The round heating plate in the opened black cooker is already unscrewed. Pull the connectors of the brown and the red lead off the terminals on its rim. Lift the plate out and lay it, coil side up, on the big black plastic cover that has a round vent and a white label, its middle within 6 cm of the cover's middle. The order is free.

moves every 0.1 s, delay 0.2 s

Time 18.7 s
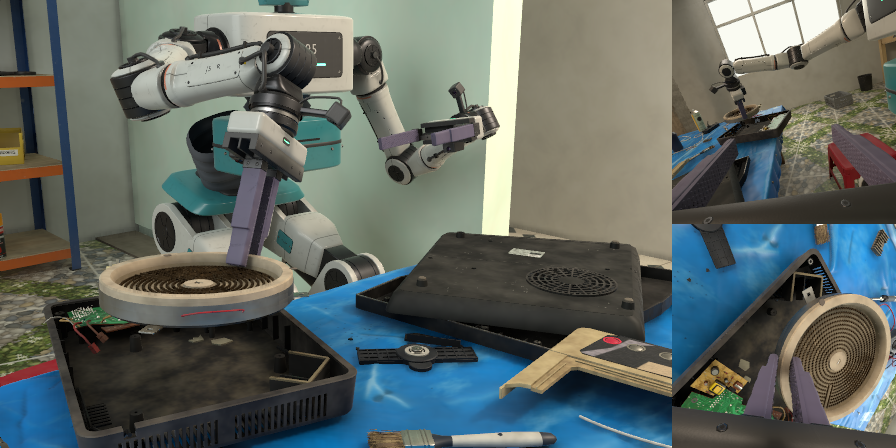C514 R472564450481589459464455418018e426515523 L535544594429507430431515571128e545572697

R532495527500486501500
R535495529500484501500
R536497530500483501500
R536497530500484501500
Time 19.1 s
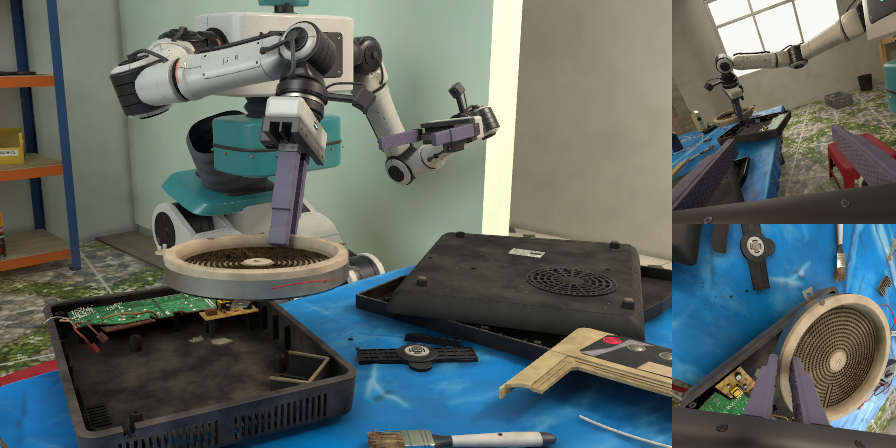C514 R485561461490589456481455413018e425514523 L535544594429507430431515571128e545572697

R536497530499484500500
R535497529499484500500
R536498530500483500500
R536499530500484500500
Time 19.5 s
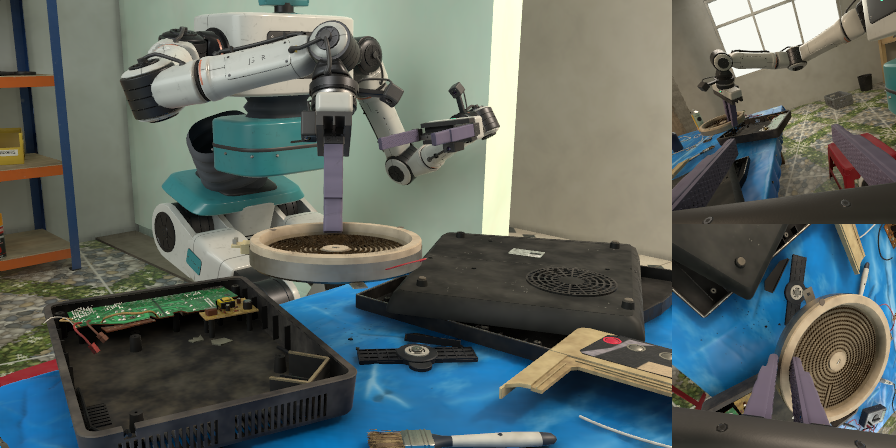C514 R501560474501590456504456410018e429515524 L535544594429507430431515571128e545572697

R536500530499484500500
R536500531499484500500e515498502
R536501531500485499500e516499503
R535501530500485499500
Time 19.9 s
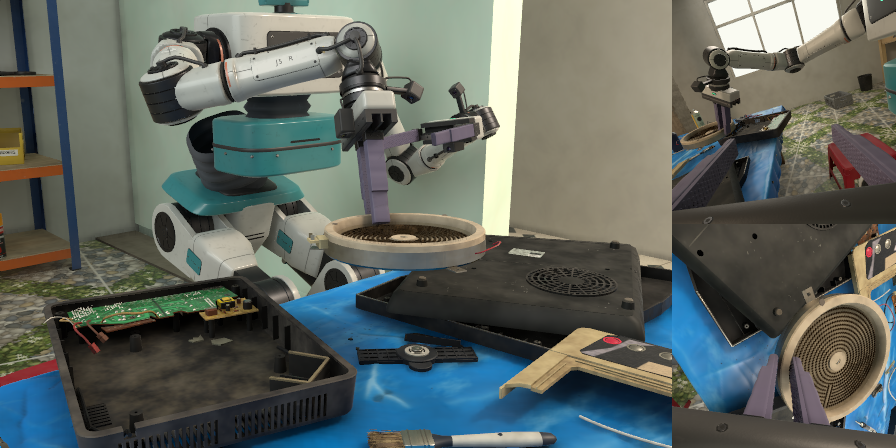C514 R517561488511590459528457414018e436517525 L535544594429507430431515571128e545572697

R535503531499485499500
R535503531499485499500
R535503531500484500500
R535504530499484500500
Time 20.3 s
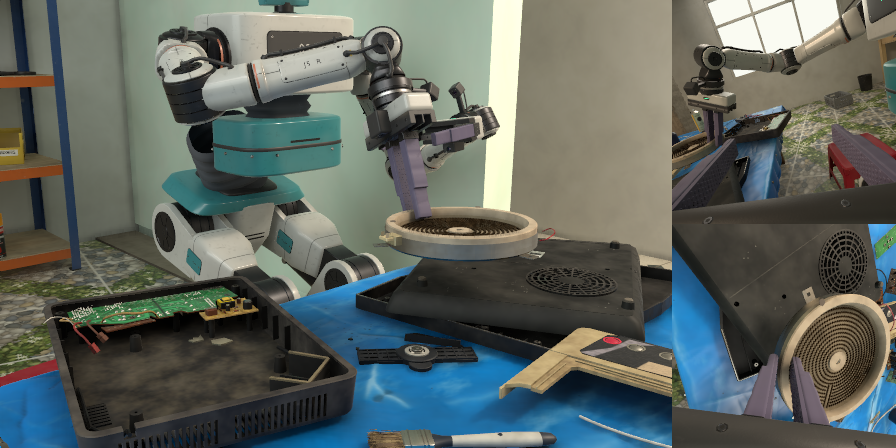C514 R533562502520591464547458422018e444517527 L535544594429507430431515571128e545572697

R533505528499485499500
R529506526500486498500
R524509521499491498500
R520512517499496499500
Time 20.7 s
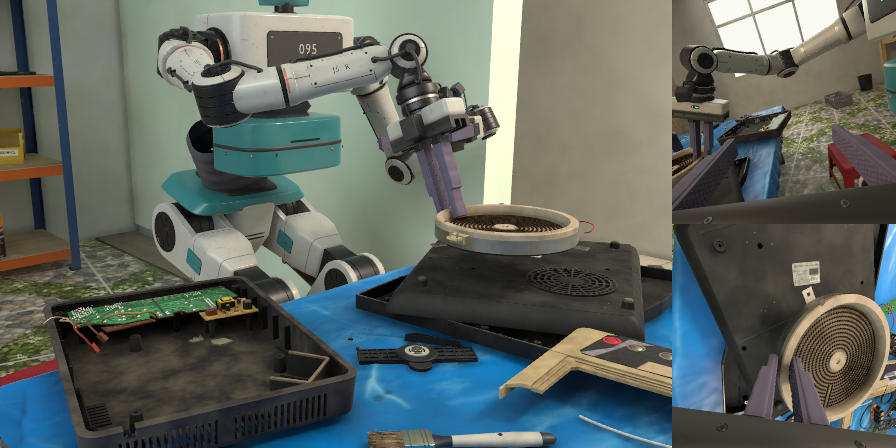C514 R548565515527592471565460436018e455518531 L535544594429507430431515571128e545572697

R516515514499498499500
R512517510499498498500
R507516506
R502512502
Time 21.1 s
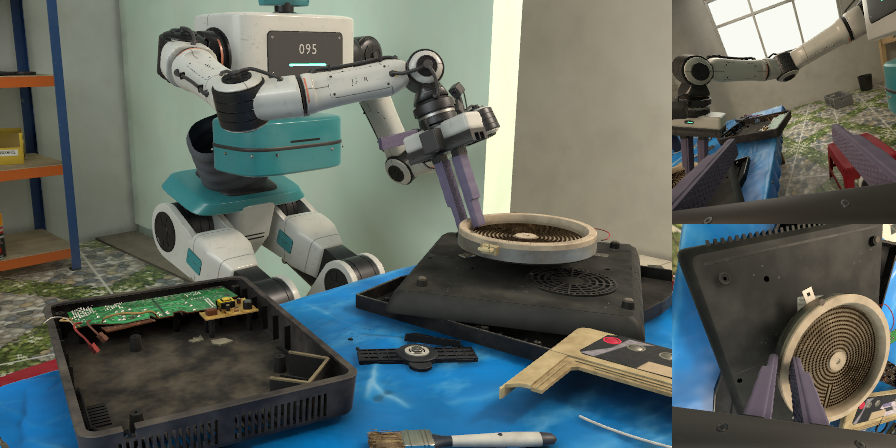C514 R556572523530592473570460441018e462521535 L535544594429507430431515571128e545572697

R501506501499500499500
hold
hold
R500498499499500498500
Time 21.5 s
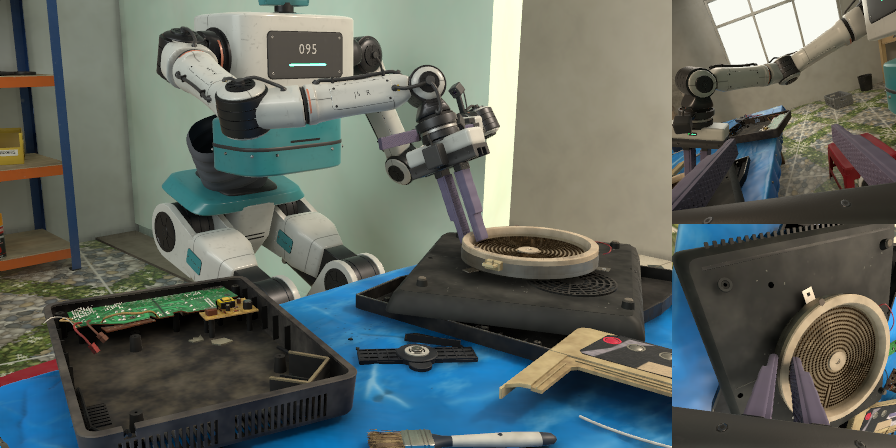C514 R557577524530592473570460441018e462524536 L535544594429507430431515571128e545572697

R500498499
hold
hold
hold
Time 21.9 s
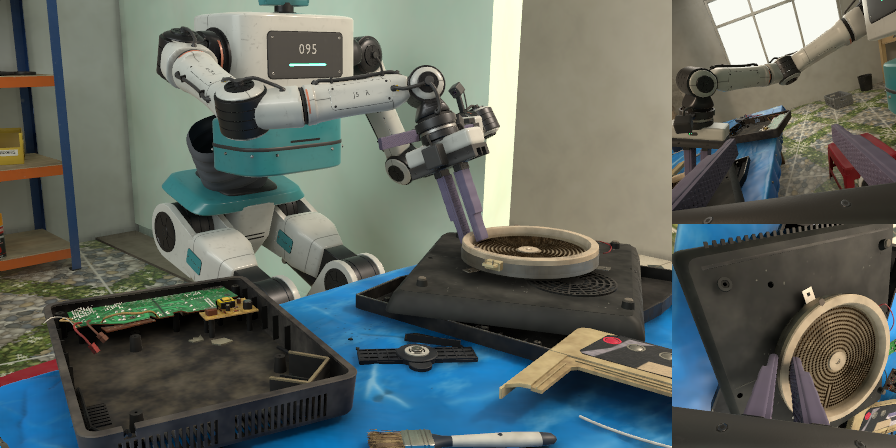C514 R557577524531591473570459441018e462524536 L535544594429507430431515571128e545572697

hold
R501497500
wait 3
R500500500
R500502500
R500504499
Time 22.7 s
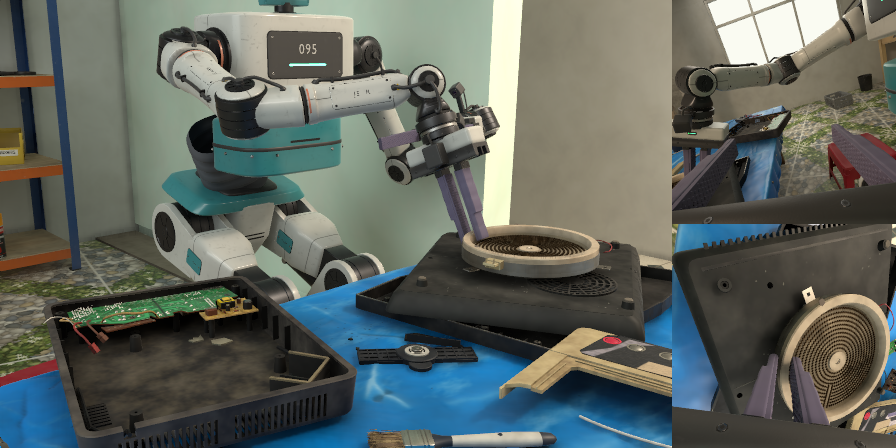C514 R557576524531591473570459441018e462524536 L535544594429507430431515571128e545572697

R500504499
R500504500e500500499
R500504500e499498498
R500504500e498501499
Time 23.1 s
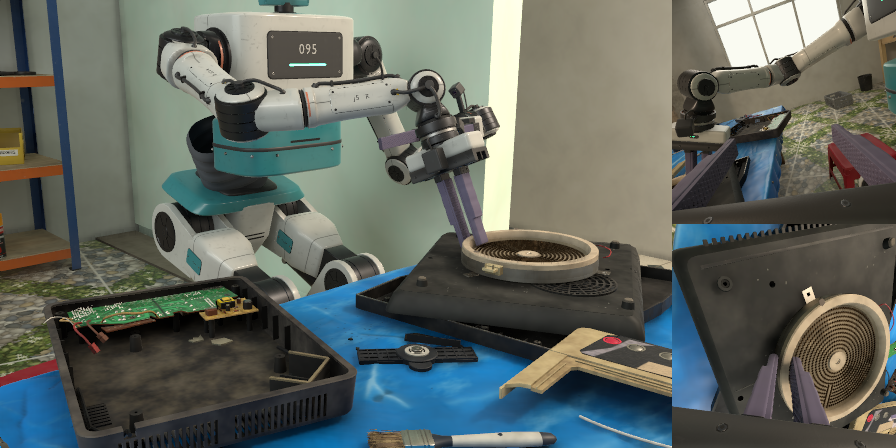C514 R557579524531591473570459441018e462525536 L535544594429507430431515571128e545572697

R500499500499500499500
hold
R500499500500500499500
hold
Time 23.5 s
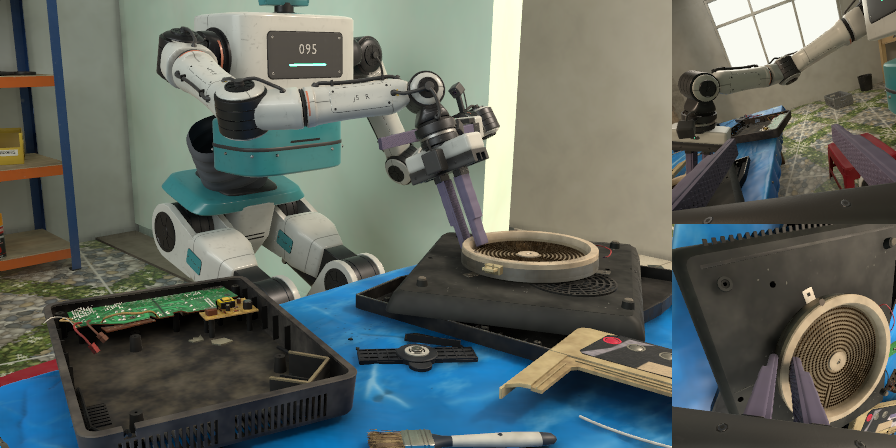C514 R557579524531591473570459441018e462524536 L535544594429507430431515571128e545572697

hold
hold
R500500500501500500518
hold
hold
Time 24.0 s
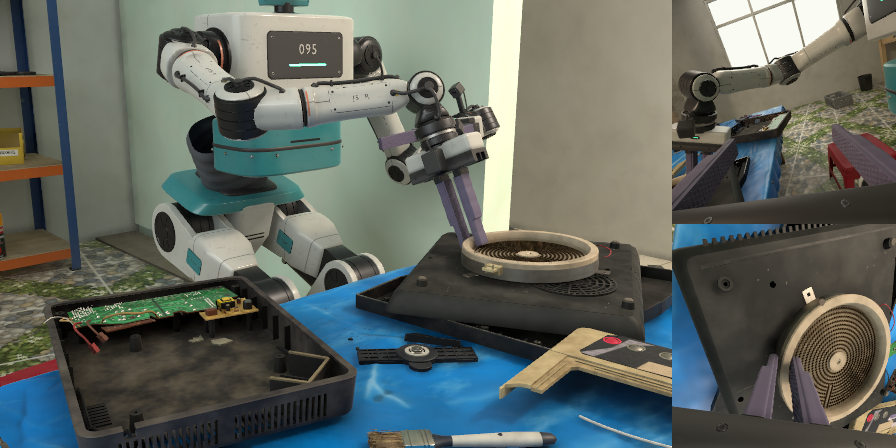C514 R557579524531591473570459441018e462524536 L535544594429507430431515571128e545572697

hold
hold
hold
hold
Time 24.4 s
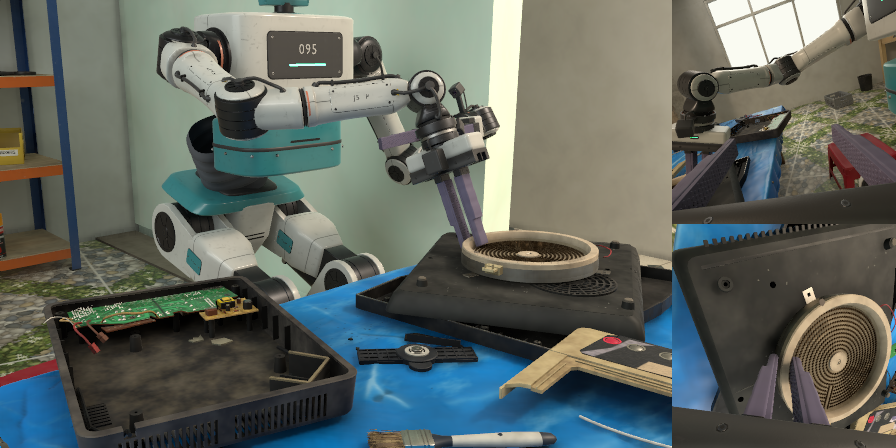C514 R557579524531592474570460441021e462524536 L535544594429507430431515571128e545572697

hold
hold
R499493501
R498485502
R497480503
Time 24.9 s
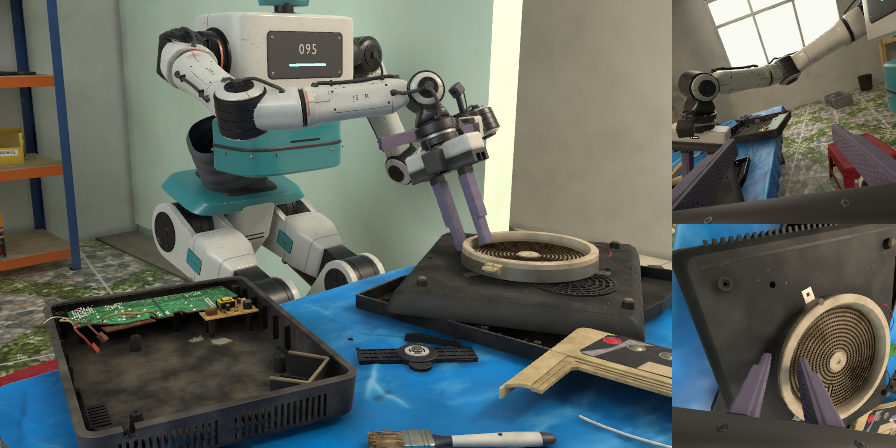C514 R557579524531591474570459441036e462524536 L535544594429507430431515571128e545572697

R495481503
R490480502
R484478500
R477477498
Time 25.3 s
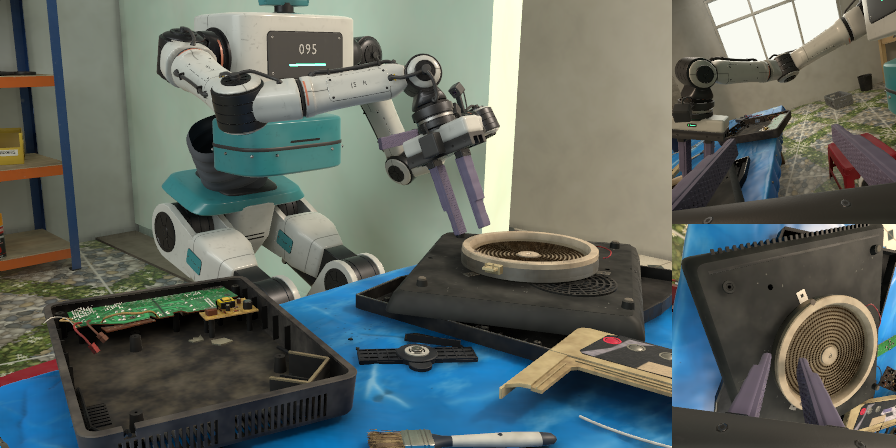C514 R556571525531591474570459441036e461521534 L535544594429507430431515571128e545572697

R472477497
R469476497
R470477498
R481486498
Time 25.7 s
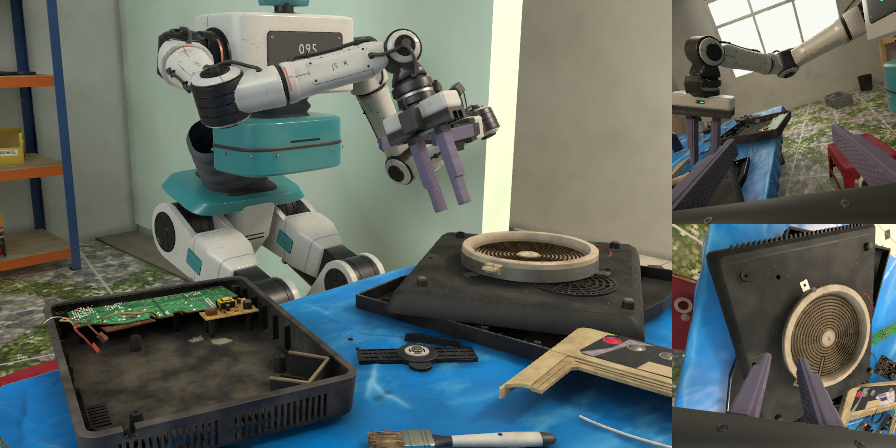C514 R546561524532591473569459441036e453518530 L535544594429507430431515571128e545572697

hold
hold
hold
hold
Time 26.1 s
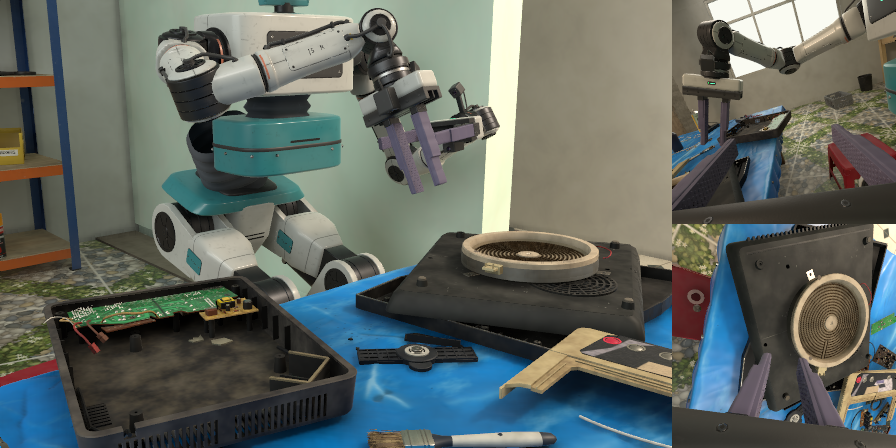C514 R538555524532591474569459441036e446516527 L535544594429507430431515571128e545572697

hold
hold
R500501500
hold
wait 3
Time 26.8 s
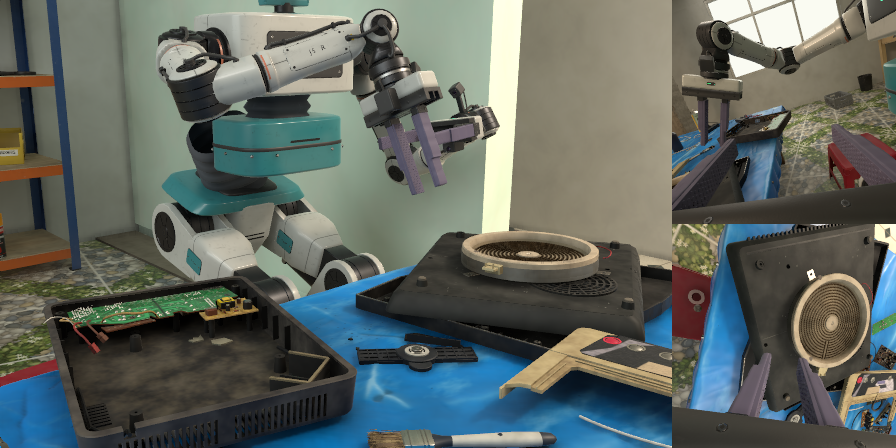C514 R538555524531591474570459441036e447516527 L535544594429507430431515571128e545572697

hold
hold
hold
hold
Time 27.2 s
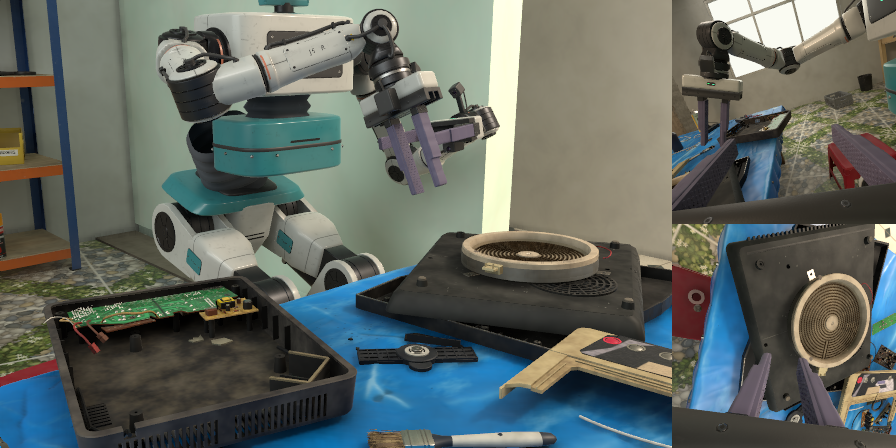C514 R538555524531591474570459441036e447516527 L535544594429507430431515571128e545572697

hold
hold
hold
hold
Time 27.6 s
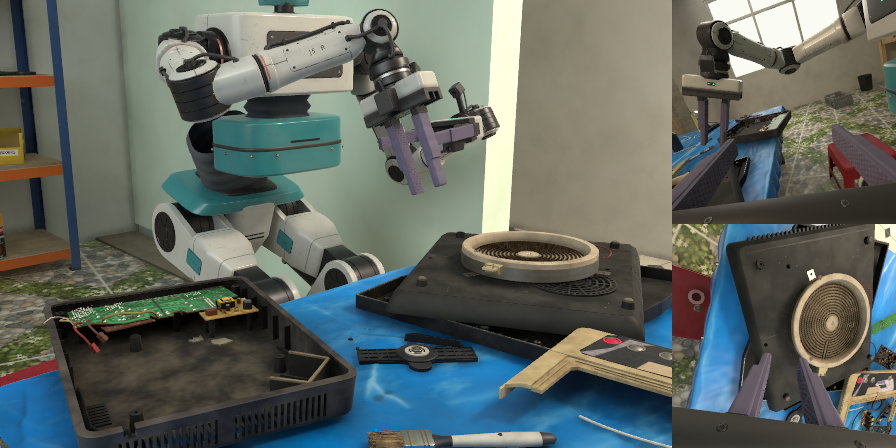C514 R538555524531591474570459441036e447516527 L535544594429507430431515571128e545572697

done
